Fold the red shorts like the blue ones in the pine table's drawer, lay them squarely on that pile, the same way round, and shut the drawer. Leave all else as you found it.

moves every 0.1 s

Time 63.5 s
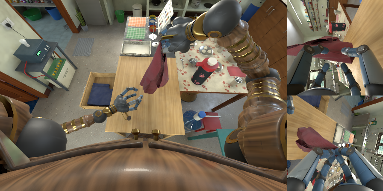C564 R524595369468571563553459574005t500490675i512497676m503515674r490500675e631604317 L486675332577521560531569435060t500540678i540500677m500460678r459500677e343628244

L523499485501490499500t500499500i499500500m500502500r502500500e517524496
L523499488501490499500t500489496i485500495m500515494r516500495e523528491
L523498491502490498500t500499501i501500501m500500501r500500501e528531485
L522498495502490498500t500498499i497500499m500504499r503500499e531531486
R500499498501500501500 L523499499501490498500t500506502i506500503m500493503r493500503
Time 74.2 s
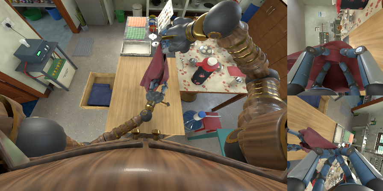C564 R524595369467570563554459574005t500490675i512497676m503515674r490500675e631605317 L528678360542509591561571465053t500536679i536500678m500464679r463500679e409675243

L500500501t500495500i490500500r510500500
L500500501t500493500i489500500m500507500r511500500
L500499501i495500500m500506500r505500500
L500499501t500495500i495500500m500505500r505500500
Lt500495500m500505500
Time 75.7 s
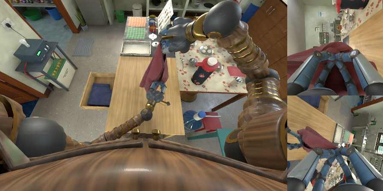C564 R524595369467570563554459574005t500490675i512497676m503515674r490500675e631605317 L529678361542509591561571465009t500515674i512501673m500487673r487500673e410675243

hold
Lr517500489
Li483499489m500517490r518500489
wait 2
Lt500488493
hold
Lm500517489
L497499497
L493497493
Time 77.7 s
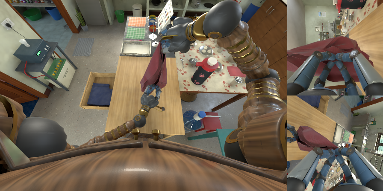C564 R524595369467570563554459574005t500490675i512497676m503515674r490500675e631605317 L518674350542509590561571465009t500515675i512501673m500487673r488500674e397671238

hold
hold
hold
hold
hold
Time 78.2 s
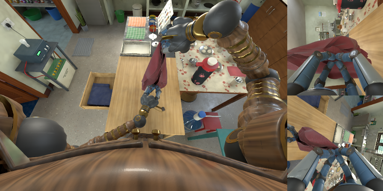C564 R524595369467570563554459574005t500490675i512497676m503515674r490500675e631605317 L519674350542509591561571465009t500515675i512501673m500487673r488500674e397671238

hold
hold
hold
hold
hold
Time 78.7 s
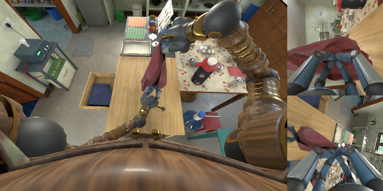C564 R524595369467570563554459574005t500490675i512497676m503515674r490500675e631605317 L519674350542509591561571465009t500515675i512501673m500487673r488500674e397671238

hold
hold
hold
hold
hold
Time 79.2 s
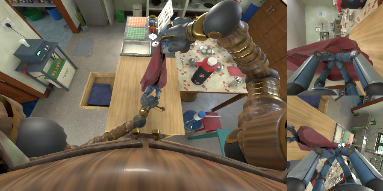C564 R524595369467570563554459574005t500490675i512497676m503515674r490500675e631605317 L519674350542509591561571465009t500515675i512501673m500487673r488500674e397671238

hold
hold
hold
hold
hold
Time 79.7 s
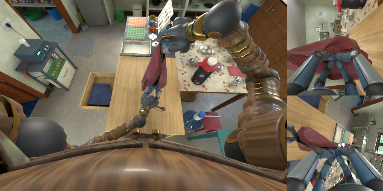C564 R524595369467570563554459574005t500490675i512497676m503515674r490500675e631605317 L519674350542509591561571465009t500515675i512501673m500487673r488500674e397671238

hold
hold
hold
hold
hold
hold
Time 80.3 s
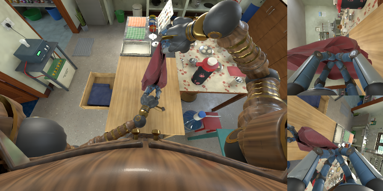C564 R524595369467570563554459574005t500490675i512497676m503515674r490500675e631605317 L519674350542509591561571465009t500515675i512501673m500487673r488500674e397671238

hold
hold
hold
hold
hold
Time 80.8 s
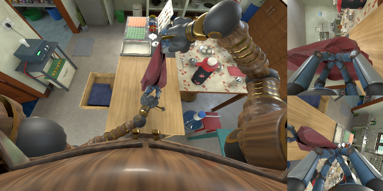C564 R524595369467570563554459574005t500490675i512497676m503515674r490500675e631605317 L519674350542509591561571465009t500515675i512501673m500487673r488500674e397671238

hold
hold
hold
hold
R500498500 L501500504502501499500
R501498502500501500500 L503501509504502498500
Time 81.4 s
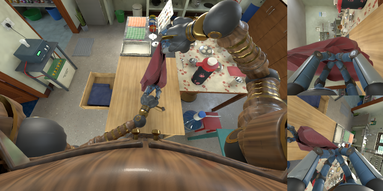C564 R524595369467570563554459574005t500490675i512497676m503515674r490500675e631605317 L519674350542509590561571465009t500515675i512501673m500487673r488500674e397671238

R502499504 L504502511504503498500
R503499507 L505502511504504499500
R505499510 L505501511503504499500
R506498511500501501500 L505501512503504499500
R507498513e504501495 L506500514503503499500
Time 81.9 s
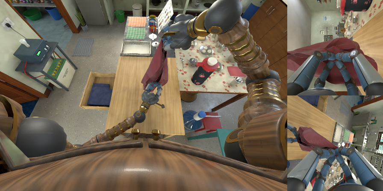C564 R527595374468571563555460573005t500490675i512497676m503515674r490500675e632606316 L522675357548501588561572466009t500515675i512501673m500487673r488500674e400672240

R508499516e505501494 L507500514503504499500
R509499517501501500500e502500496 L508500515503504499500
R509499518501502501500e502502496 L508499517503504499500
R510498520500502501500 L507499519503504499500
R511498520500502501500 L507499519503505500500
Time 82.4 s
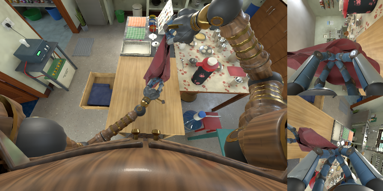C564 R532595385469571563557460572005t500490675i512497676m503515674r490500675e633606313 L527675367554495584560572466009t500515675i512501673m500487673r488500674e407674243

R511498521 L506499519502505501500
R510499521501502501500 L505499520502505501500
R510499521500502501500 L503498521502505500500e515503510
R510499521500502501500 L501499521501504501500e515502511
R510499521501502501500 L499499521501504502500e516502509
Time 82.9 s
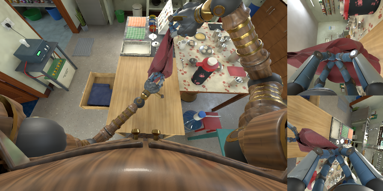C564 R539595397469571564560462571005t500490675i512497676m503515674r490500675e633607312 L531675379561493579556575463009t500515675i512501673m500487673r487500674e415676248

R510500520501503501500 L497498521501505501500e517503508
R509501518500503501500 L495499520501505502500e514503509
R508501517500502501500 L493498519501504502500e514502509
R507500516500502501500 L491499518500504503500
R507500515501503501500 L489498518500504503500
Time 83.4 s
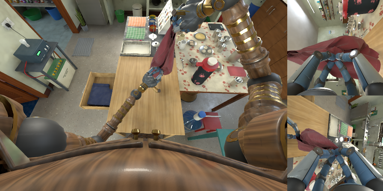C564 R544596408471571565564464568005t500490675i512497676m503515674r490500675e633607313 L529674390568494573549577460009t500515675i512501673m500487673r487500674e423677251

R506501513501503501500e499499501 L488497515500504503500
R505502511500503501500 L486496513500504503500
R504501508500503501500 L484496512500504504500
R501501505500503502500 L483496510500505504500
R500501503500503502500 L482495509500504504500
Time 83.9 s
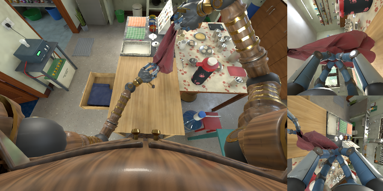C564 R548598415473570566568466565005t500490675i512497676m503515674r490500675e632607313 L522673397574499567540580456009t500515675i511501673m500487673r487500674e428678254

R499502501500503501500 L481494508500504504500
R499502499500503501500 L480493506500504505500
R498502498500503501500 L479493505500503505500
R498502498500503501500 L479492504500503505500
R498503498500503501500 L478491504500503505500
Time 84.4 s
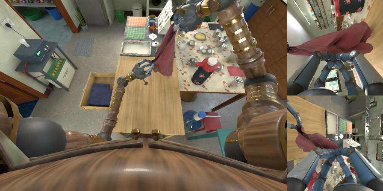C564 R548600415475570567572468561005t500490675i512497676m503515674r490500675e631609313 L511670401578506562530583454009t500515675i511501673m500487673r487500674e433678256

R498503499500503501500 L478490504500503505500
R498503499500503501500 L478490504500503506500
R498502499500503501500 L479489503500503506500
R498502498500503501500 L479488503501502506500
R498503498500503502500 L479486503501502507500
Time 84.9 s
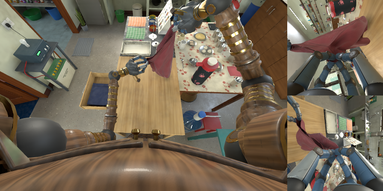C564 R548602416477570568576470557005t500490675i512497676m503515674r490500675e630611313 L501666404580514558519586453009t500515675i511501673m500487673r487500674e439677261

R497503498500503502500 L479486503501502507500
R498502499500503501500 L479486504501501507500e524495519
R498502499500502501500 L479486504501501508500e525494521
R498503499500502501500 L481486503500502508500e522493523
R498503499500503501500 L481484504500501508500e519493525
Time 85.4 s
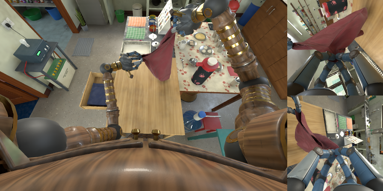C564 R547605416478570568580473553005t500490675i512497676m503515674r490500675e628614313 L489658406579525555504589454008t500515675i511501673m500487673r487500674e449675270

R498502498499503501500 L482483504501501508500e518492525
R498502498499503501500 L482484504501501509500
R498502499500503501500 L483483504501501509500
R498503499500503501500e499502500 L484482504501500509500
R498503498500503501500 L484482505501500509500
